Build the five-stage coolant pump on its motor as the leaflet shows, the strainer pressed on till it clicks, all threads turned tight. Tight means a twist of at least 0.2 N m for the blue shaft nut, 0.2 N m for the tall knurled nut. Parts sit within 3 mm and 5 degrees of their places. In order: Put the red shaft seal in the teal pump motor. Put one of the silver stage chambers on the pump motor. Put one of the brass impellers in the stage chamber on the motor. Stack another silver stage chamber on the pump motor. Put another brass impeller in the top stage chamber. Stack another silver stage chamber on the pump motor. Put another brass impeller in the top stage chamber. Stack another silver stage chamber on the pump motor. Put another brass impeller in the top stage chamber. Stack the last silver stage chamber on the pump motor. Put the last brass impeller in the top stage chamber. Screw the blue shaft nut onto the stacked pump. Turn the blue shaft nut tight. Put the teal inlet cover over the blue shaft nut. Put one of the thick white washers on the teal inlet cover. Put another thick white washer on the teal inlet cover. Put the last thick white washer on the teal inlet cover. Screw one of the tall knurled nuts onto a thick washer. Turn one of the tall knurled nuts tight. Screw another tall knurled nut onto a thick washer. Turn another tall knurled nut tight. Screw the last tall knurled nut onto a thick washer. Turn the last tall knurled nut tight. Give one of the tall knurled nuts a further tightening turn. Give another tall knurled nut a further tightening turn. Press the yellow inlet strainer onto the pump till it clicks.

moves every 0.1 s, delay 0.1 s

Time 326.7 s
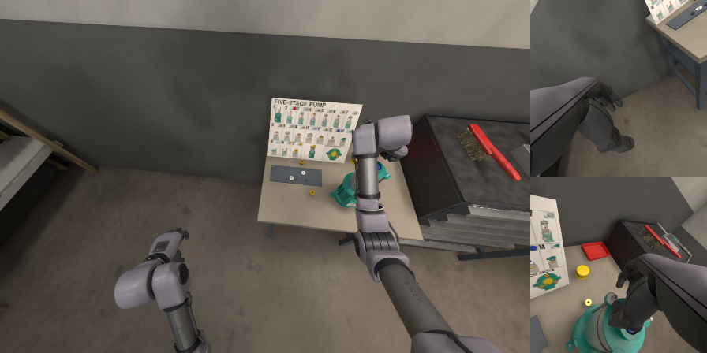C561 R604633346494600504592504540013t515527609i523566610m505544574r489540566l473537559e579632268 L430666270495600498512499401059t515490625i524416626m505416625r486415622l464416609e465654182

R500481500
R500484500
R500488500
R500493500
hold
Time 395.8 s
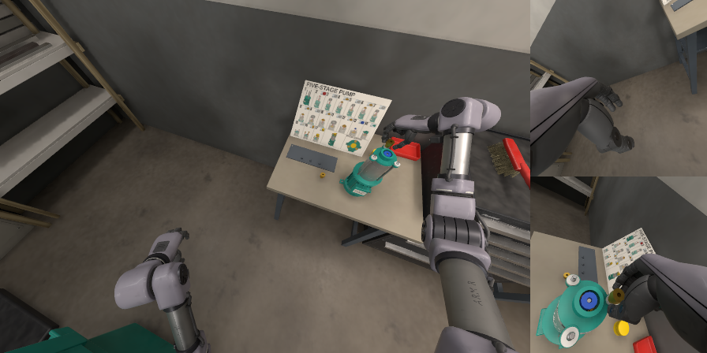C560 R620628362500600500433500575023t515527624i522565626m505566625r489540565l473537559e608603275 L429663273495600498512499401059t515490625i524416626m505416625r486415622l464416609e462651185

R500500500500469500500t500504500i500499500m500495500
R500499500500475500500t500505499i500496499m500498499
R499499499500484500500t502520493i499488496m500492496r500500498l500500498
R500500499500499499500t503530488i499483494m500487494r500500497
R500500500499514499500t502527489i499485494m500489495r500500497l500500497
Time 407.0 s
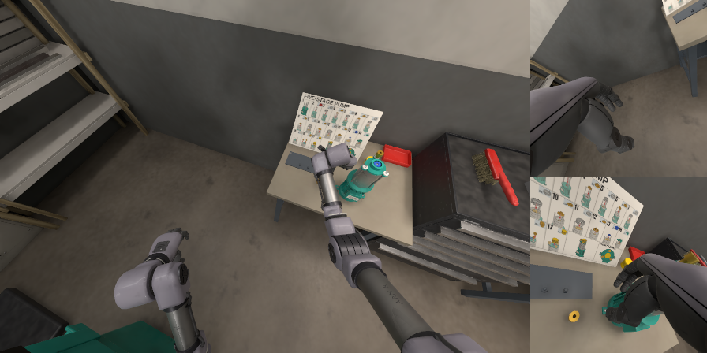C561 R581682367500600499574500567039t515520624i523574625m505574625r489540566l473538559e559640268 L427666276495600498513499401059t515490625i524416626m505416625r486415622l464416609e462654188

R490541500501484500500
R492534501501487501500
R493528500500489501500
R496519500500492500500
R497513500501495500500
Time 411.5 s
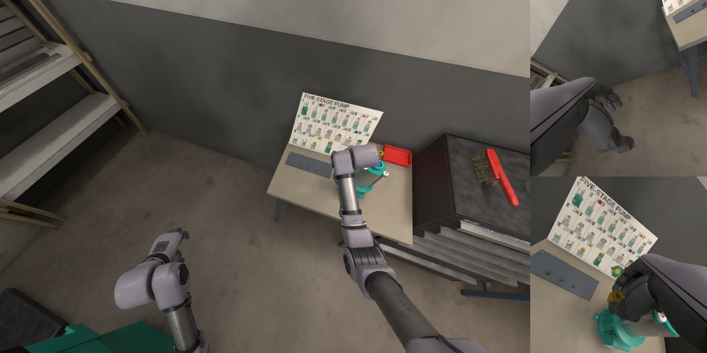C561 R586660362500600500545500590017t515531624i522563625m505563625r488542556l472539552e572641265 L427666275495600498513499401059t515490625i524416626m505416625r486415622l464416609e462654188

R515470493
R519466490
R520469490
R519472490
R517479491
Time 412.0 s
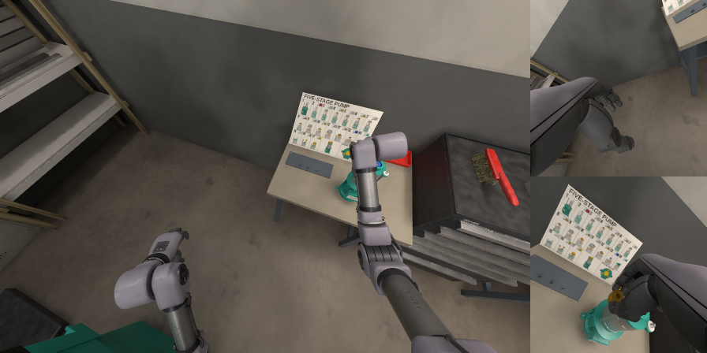C561 R594644358500600500545500589017t515531624i522563625m505563625r488542556l472539552e583637266 L428666275495600498513499401059t515490625i524416626m505416625r486415622l464416609e462654188

R515486493
R513492494
R510496495
R506499497
R502500499500501500500
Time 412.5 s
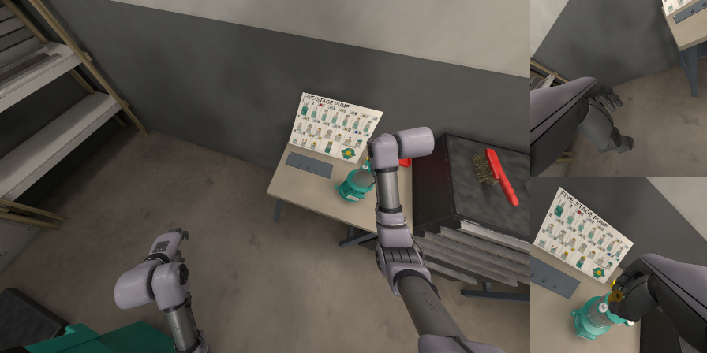C561 R601638355500600500545500589017t515531624i522563625m505563625r488542556l472539552e591635264 L428666275495600498513499401059t515490625i524416626m505416625r486415622l464416609e462654188

hold
hold
hold
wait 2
R500501500
R501503499501500500500
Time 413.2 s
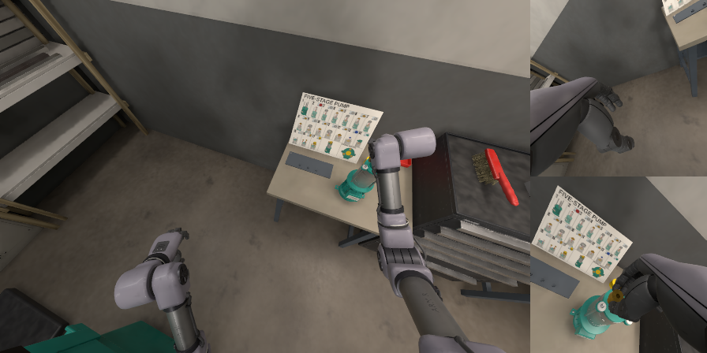C561 R601638355500600500545500589017t515531624i522563625m505563625r488542556l472539552e591635265 L428666275495600498513499401059t515490625i524416626m505416625r486415622l464416609e462654188

R501505499
R501505499502500500500
R500505500t501515496i499492497r500501500l500501499
R500505500
R500505500
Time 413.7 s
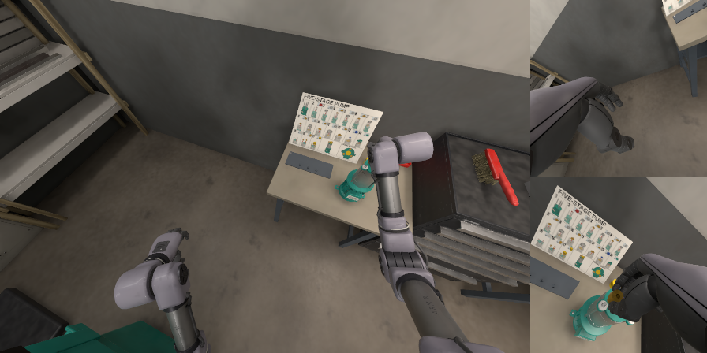C561 R602641354500600502545498589017t515530624i522563625m505563625r488543556l472540551e592637262 L428666275495600498513499401059t515490625i524416626m505416625r486415622l464416609e462654188

R500506500
R500506500
R500506500
R500505500
R500505500
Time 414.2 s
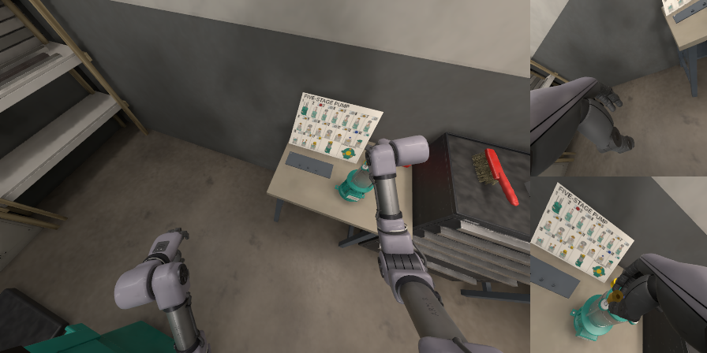C561 R602644354500600502545498589018t515530624i522562625m505563625r488543556l472540551e591638261 L428666275495600498513499401059t515490625i524416626m505416625r486415622l464416609e462654188

R500506500
R500506500
R500506500
R500505500
R500504500
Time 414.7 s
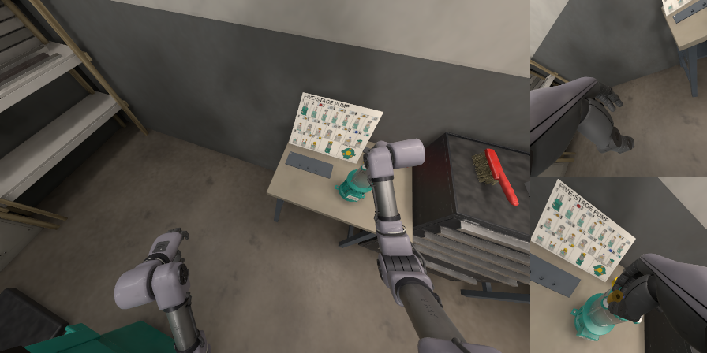C561 R602647354500600502545498589018t515530624i522562625m505563625r488543556l472540551e591638259 L428666275495600498513499401059t515490625i524416626m505416625r486415622l464416609e462654188

hold
hold
R500500500500517500500t502520493i499491497m500489495
R500500500500535500500t503530488i499486495m500485493
R500500501500543500500t503532487i499485495m500484493
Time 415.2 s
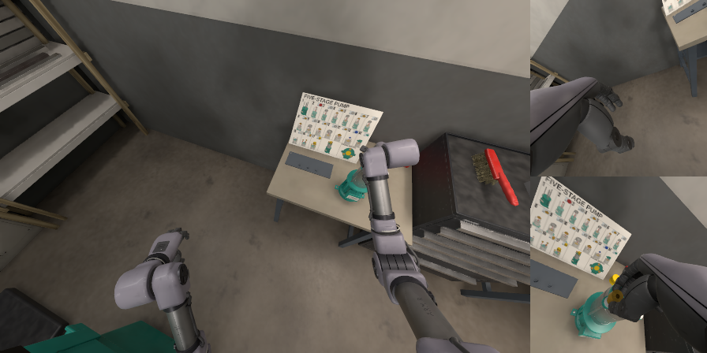C561 R601648354500600502566498575017t515531624i522563625m505563625r488543556l472540551e583639263 L427666275494600498513499401059t515490625i524416626m505416625r486415622l464416609e462654188

R501500501500543500500t504532486i499484494m500483492
R501500500500543499500
R500500500500542499500t504524492i499489497m500488495
R500500500500530499500t501508498i500496499m500496499
R501500500499514500500t500499500i500501500m500501500
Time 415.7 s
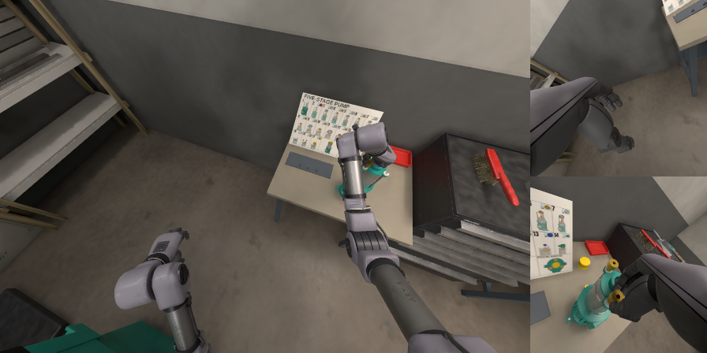C561 R602648355502600502599498514017t514530624i522562625m505563626r488543556l472540551e569633276 L428666276495600498513499401059t515490625i524416626m505416625r486415622l464416609e462654188

R501501500498485501500
R501501500498458502500t500500499i500501500
R501501499499445501500t500500499i500501500m500501500
R501500499500441500500t499498500i500503500m500503500
R500499500501440500500t500497500i500504500m500504500
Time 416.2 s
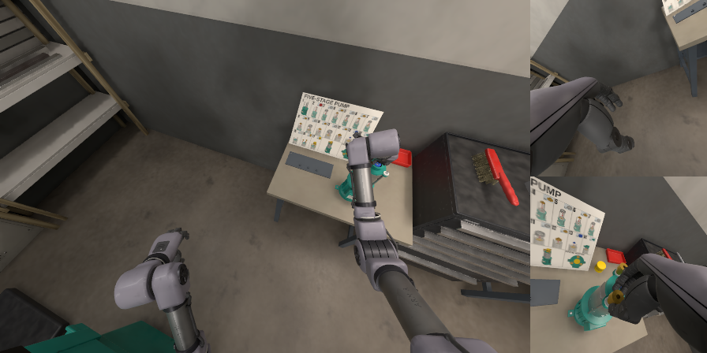C561 R602648355500600499577500564022t514527624i522564625m505564625r488543556l472540551e577637269 L427666275495600498513499401059t515490625i524416626m505416625r486415622l464416609e462654188

R499499500501441501500t500497500
R499499499500442501500i500501500
R499499499500442501500m500501500r500499503l500499503
R499499499501441501500t501501500r500498506l501498505
R500499499501441502500i500501500r500497507l501498506
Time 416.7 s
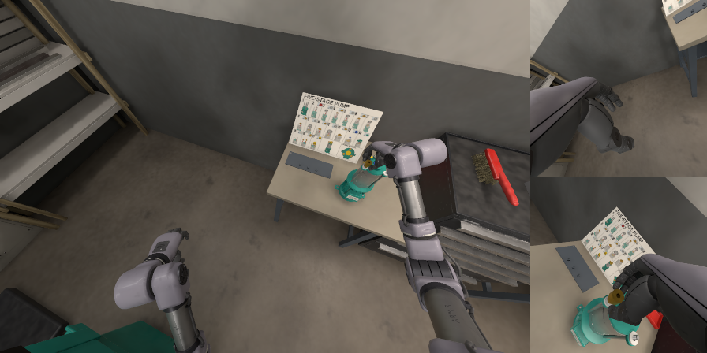C561 R602648354501600499472502596029t514524624i522567625m505568625r488542559l473539553e609629256 L428666275495600498513499401059t515490625i524416626m505416625r486415622l464416609e462654188

R500498499500441502500r500499505l500499505
R500498500501442501500i500499501m500498500r500500504l500499504
R500498501501442501500t500504501i500496501m500495500r500500503
R500499500500446501500i500495500m500495500l500500501
R498498500500464501500t500505500i500498499m500499499
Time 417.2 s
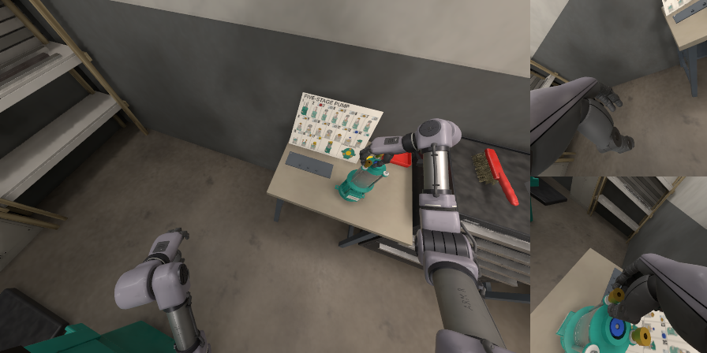C561 R602648354500600500403500525023t515528625i522566626m505565626r489540566l473537559e604615276 L427666275495600498513499401059t515490625i524416626m505416625r486415622l464416609e462654188

R499499500500487500500t500502499i500496499m500499499
R501501499499518499500t501512496i499492498m500494498r500500499l500500499
R500501500499543500500t503526490i499485495m500487495r500500497l500500498
R500500499500555500500t505538482i498478491m500482491l500500497
R499500499501557500500t506537482i498478491m500482491r500500497
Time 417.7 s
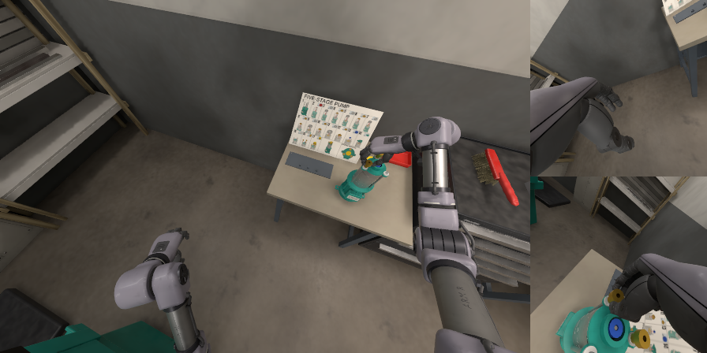C561 R602648354501600499419501559016t513532623i522564625m505562624r489540564l473538557e609621266 L428666275495600498513499401059t515490625i524416626m505416625r486415622l464416609e462654188

R499500500501556500500i498477491r500500497l500500498
R499499500501557501500i498478492m500483492r500500497l500500498
R499499501501557500500t507533484i498479492m500484492r500500497l500500498
R499500501501558500500t506530487i498481493m500486494r500501497l500501498
R499500502501557500500t506526490i499484495m500488495r500501497l500501498
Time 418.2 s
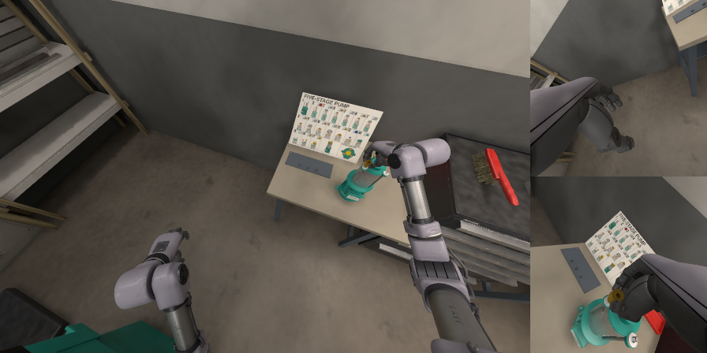C561 R602648354499600499509501600016t514532624i522563625m505561624r489540559l473538554e602634256 L427666275495600498513499401059t515490625i524416626m505416625r486415622l464416609e462654188

R500500502500557499500t505523491i499486495m500490496l500501498
R500500502500556499500t504521493i499488496m500492497r500501498l500501498
R500500502500556499500t503519494i499489497m500494498
R500500501499557499500t503518494i499490497m500495498r500501499l500501499
R500500501499554499500t503514496i499493498m500496498
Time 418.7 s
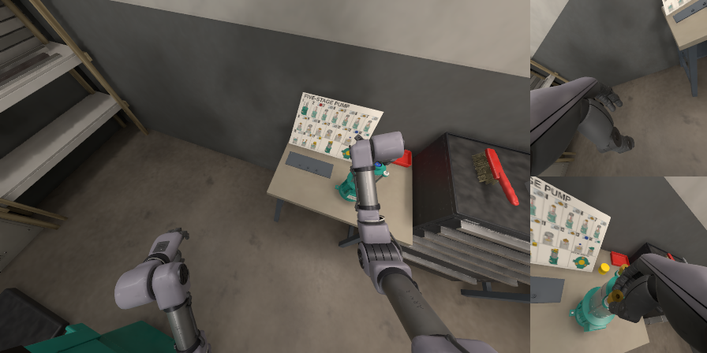C561 R602648354499600500590501544017t514530624i522562625m505561624r488542556l472539551e575637271 L427666275494600498513499401059t515490625i524416626m505416625r486415622l464416609e462654188

R500499501500538499500t501505499i500497499m500498499
R500499501500519499500t501500500i500501500m500500499r500499500l500499501
R500500501500486500500m500501500
R500500501500458500500t501500500i500501500
R500501500500444500500t501500500i500501500
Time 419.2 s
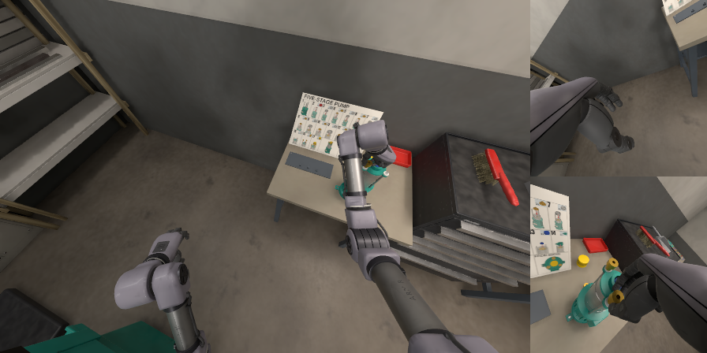C561 R602648355499600500596501529021t514528624i522564626m505563625r488541556l473539552e570633275 L427666276495600498513499401059t515490625i524416626m505416625r486415622l464416609e462654188

R500500500500443500500t500498500i500503500m500502500
R499499500500443500500t499496500i500504500m500505500r500500503l500500502
R500499499500442500500r500499505l500499504
R500500499500442501500t500499500r500499505l500499505
R500500499500442501500r500499506l500499504
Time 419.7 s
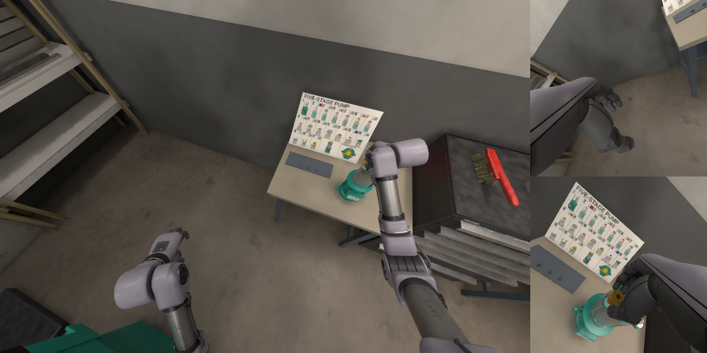C561 R602648354501600499513501599029t514524624i522568626m505568625r489540560l473538556e600635257 L428666275495600498513499401059t515490625i524416626m505416625r486415622l464416609e462654188

R500499499500443502500t501501500m500501501r500500505l500500503
R500499499500443502500l500500502
R501499500500442502500r500500502
R501499500500441502500t500502500i500498500m500498500
R501499500500442502500t500505500i499494500m500494500
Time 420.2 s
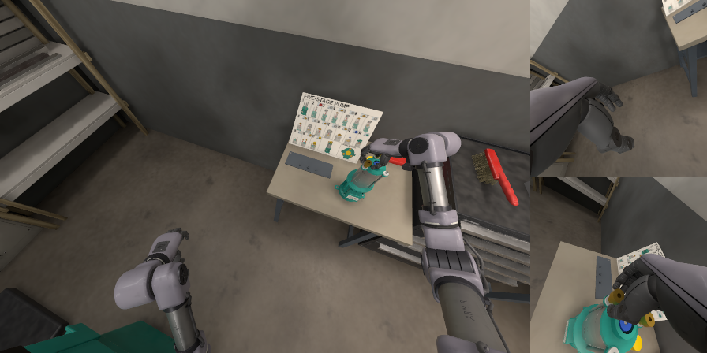C561 R602648354501600499428502569029t515525624i522568626m505569626r489540566l473538559e611623261 L428666275495600498513499401059t515490625i524416626m505416625r486415622l464416609e462654188

R501499500500446501500t500505500
R499499500500465501500t500505500i500499500m500495500
R499499499500487500500t500503499i500496499m500497499 L500500500
R501500499500518499500t501519494i499489497m500492496r500500498l500500499
R501501500499543499500t503532487i499483494m500485493r500500497l500500497
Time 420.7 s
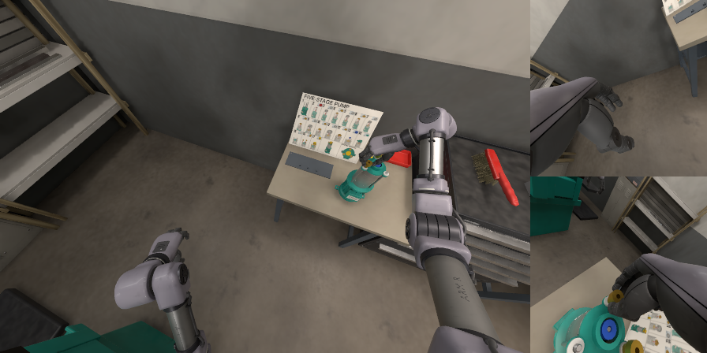C561 R602648354500600500403500523018t515530624i522563626m505563626r489540566l473538559e603615276 L427666276495600498513499401059t515490625i524416626m505416625r486415622l464416609e462654188

R500500499500555500500t504534485i499482493m500483492r500500497
R499500500500557501500t504531486r500500497l500500498
R499500501501557501500t504529487i499483494m500484492r500500497l500500498
R499500501501557500500t504527488i499485494m500485493r500500497l500500498
R500500501501557500500t503525490i499487495m500487494r500500497l500500498
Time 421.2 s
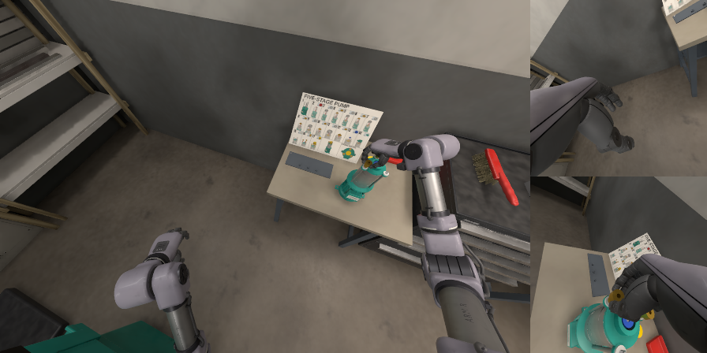C561 R601648354500600499467501595016t515531624i522562625m505563625r489540560l473538555e610628256 L427666275495600498513499401059t515490625i524416626m505416625r486415622l464416609e462654189

R500499501501558500500t503523491i499488496m500488495r500501497l500501498
R500499501500556499500l500501498
R501500502500556499500r500501498l500501498
R501500502499557499500t503523492m500489495r500501498l500501498
R501499501499556499500i499489496r500501499
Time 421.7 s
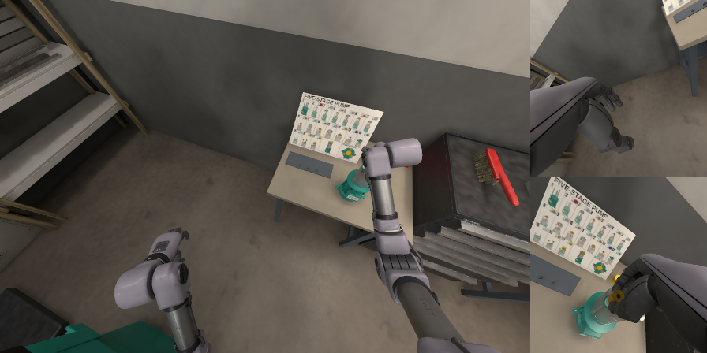C561 R602648354499600501557500582017t515530624i522562625m505563625r488541557l473539552e590638260 L427666275494600498513499401059t515490625i524416626m505416625r486415622l464416609e462654189

R501499501499556499500r500502499l500501499
R501499501499553499500
R500499500499534499500
R500499500
Rt503521492i499490497m500491496
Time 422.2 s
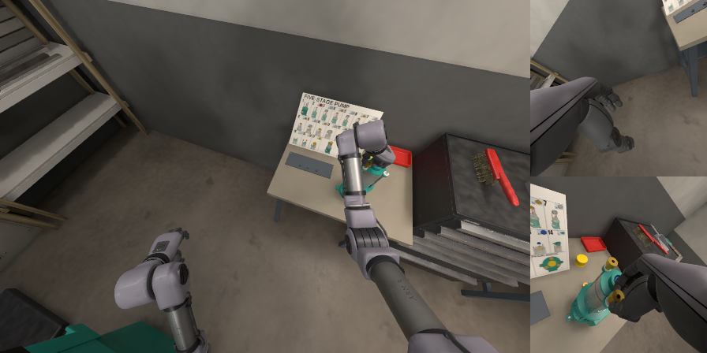C561 R602648355500600500599500515017t515530624i522562625m505563625r488543556l472540551e569633276 L427666275495600498513499401059t515490625i524416626m505416625r486415622l464416609e462654188

R501499500500500500500t502517494i499492498m500493497
Rt502520493i499491497m500491496
Rt502519494
R501499500500501500500t502515496i499493498m500493498
R501499500500505500500t501505499i500498500m500498500
Rt500500499i500501500m500501500
R500500500500483500500t500500499
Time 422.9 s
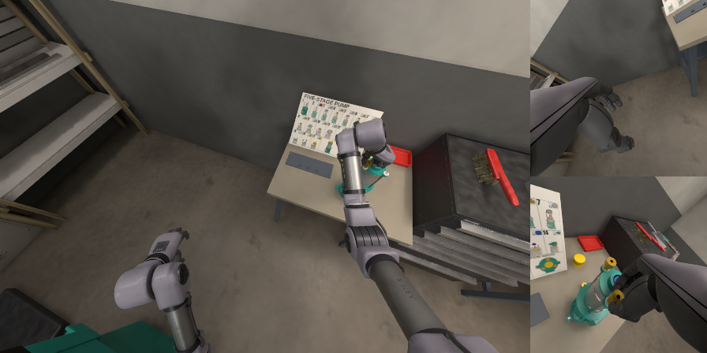C561 R602648355500600500599500511020t515529624i522563625m505564626r488543555l472540551e569632277 L427666276495600498513499401059t515490625i524416626m505416625r486415622l464416609e462654188

R500500500500458500500i500501500m500501500
R500501499500446500500t501500500i500502500m500501500
R500500499500442500500t499498500i500503500m500503500
R500500499500441500500t499497500i500503500m500504500
R500499499500442500500
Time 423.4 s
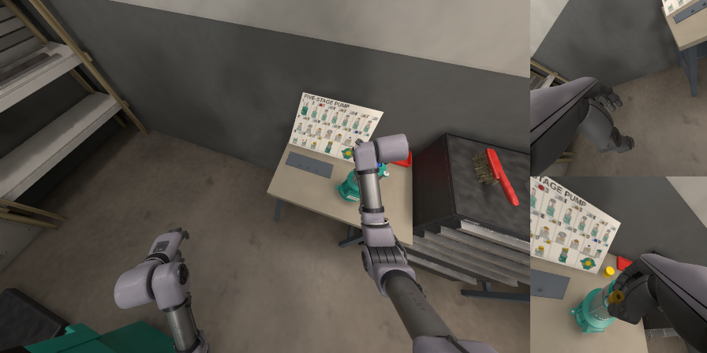C561 R602648355500600499553500585026t515526624i522566625m505567625r488543555l472540551e587639262 L428666275495600498513499401059t515490625i524416626m505416625r486415622l464416609e462654188

R499500499500441501500t500499500i500502500
R499500499500441501500r500498504l500499504
R500499499501441502500r500497506
R500499499501442502500i500501500r500498507l500499504
R501499499500442502500r500499506l500499504
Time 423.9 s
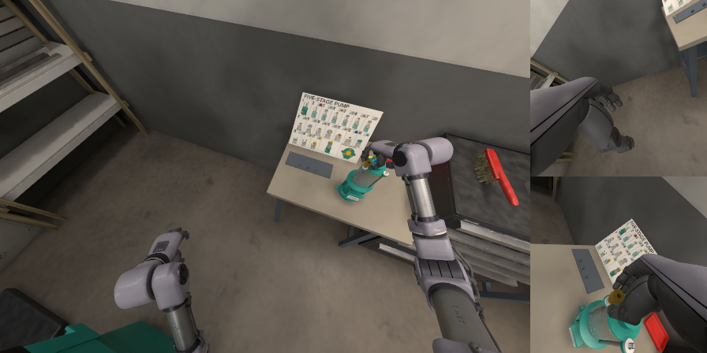C561 R602649354501600499462501593028t515525624i522568625m505568625r489541560l473539554e609629256 L427666275495600498513499401059t515490625i524416626m505416625r486415622l464416609e462654188

R500499500500441501500t500500501i500498500m500498500r500499505l500499505
R500499501500442501500t500503501i500495500m500495500
R500499500500446501500t500504500m500495500r500500501
R499499500500464501500t500506500i500499500m500495500
R499499499499487501500t500503500i500499500m500499500
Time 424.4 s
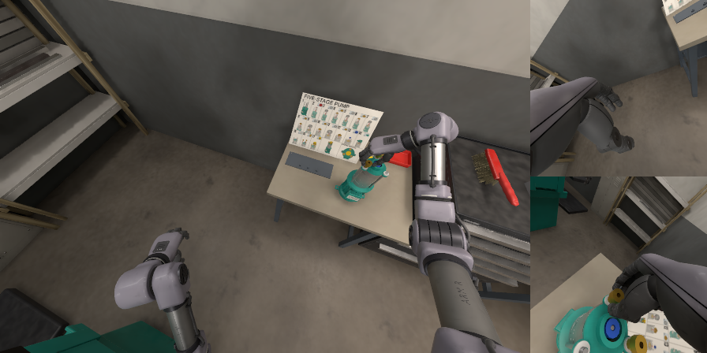C561 R602648354500600501401500515021t515528624i522565626m505563626r489540566l473538560e602614279 L427666276494600498513499401059t515490625i524416626m505416625r486415622l464416609e462654188

R500500499499518500500t501511497i499493498m500495498r500500499l500500499
R500501499499543499500t503524491i499487496m500489494r500500497l500500497
R499501499500555500500t505534484i498481493m500483491
R499500499501558501500t505533484r500500497l500500498
R498500500501558501500t506533484i498480492m500483492r500500497l500500498
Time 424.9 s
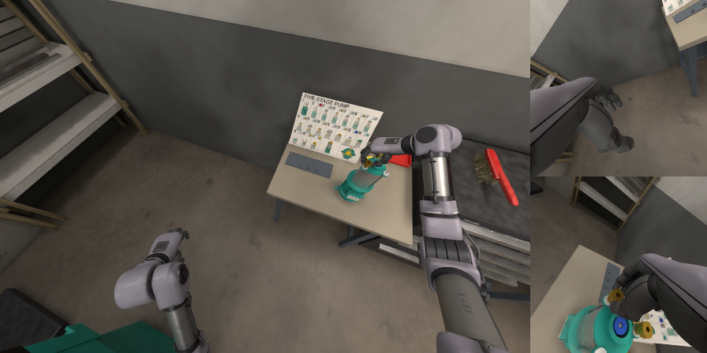C561 R602648354501600499432501574016t514533623i522564625m505562624r489540563l473538557e611623262 L428666276495600498513499401059t515490625i524416626m505416625r486415622l464416609e462654188

R498500500501558500500r500500497l500500498
R498500501501556500500t505530486i498481493m500485493r500500497l500500498
R498500501501557500500t505528488i499483494m500486494r500501497l500500498
R499500502501557500500t505526489i499485495m500488495r500501497l500501498
R499500502501558500500t505525490i499486495m500489495l500501498
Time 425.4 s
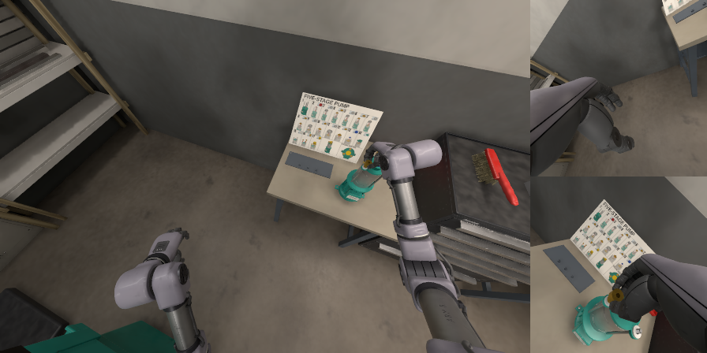C561 R602649354500600500518501598016t514532624i522563625m505561624r488541558l473538554e602634256 L427666275495600498513499401059t515490625i524416626m505416625r486415622l464416609e462654189

R499500502500558500500t504524491i499487496m500491496r500501498l500501498
R500500502500557499500t504524491i499488496l500501498
R500500502500556499500t504523491i499489496r500502499
R500499502500555499500t503518494i499492497m500494497r500501500
R500499502500540499500t501506498i500497499m500498499
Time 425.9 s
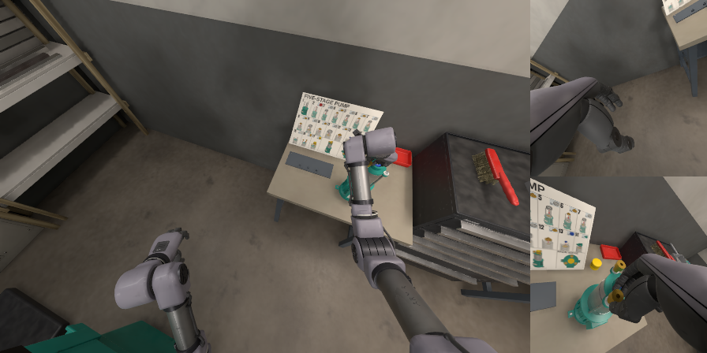C561 R602649354499600500596501527016t514530624i522563625m505561624r488543556l472540551e572635274 L427666275494600498513499401059t515490625i524416626m505416625r486415622l464416609e462654189

R500499501500519499500t501500500i500501500m500501500r500499500l500499501
R500500501500486499500t501500500r500499500
R500500501500459500500t501500500i500501500
R500500500500445500500t501500500i500501500m500501500
R500500500501443500500t500498500i500503500m500503500
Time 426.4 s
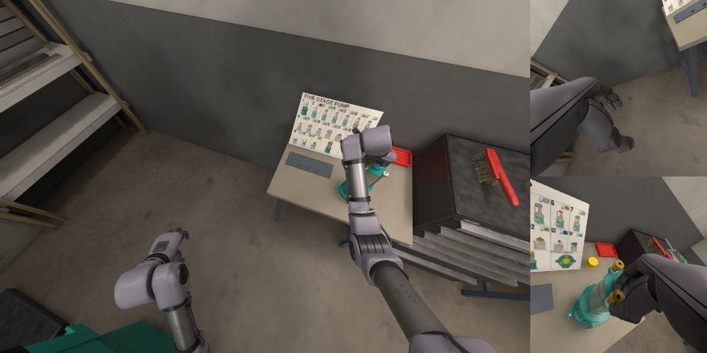C561 R602649355500600499588501547021t514528624i522565625m505563625r488542556l473539552e573636272 L427666275495600498513499401059t515490625i524416626m505416625r486415622l464416609e462654188

R499499500501442500500t500496500i500504500m500504500
R500499499500442501500i500502500
R500499499500442501500m500502500r500499501l500500501
R500500499500443501500t501500500r500499505l500499504
R500500499500442502500i500501500m500501500r500499506l500499505
